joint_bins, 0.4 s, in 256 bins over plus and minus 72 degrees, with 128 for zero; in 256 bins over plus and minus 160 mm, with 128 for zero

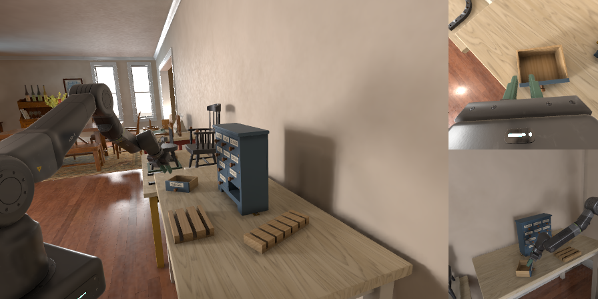R joints -112 77 39 -22 33 36, -153 816 887, 0 55 -83, 100 1 0, 24. Torso joints 536. Base. Camera 586 -192 1252, -37 90 -21, 93 37 -4

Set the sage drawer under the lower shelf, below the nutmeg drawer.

128 133 121 131 129 123 55 128 128 128 128
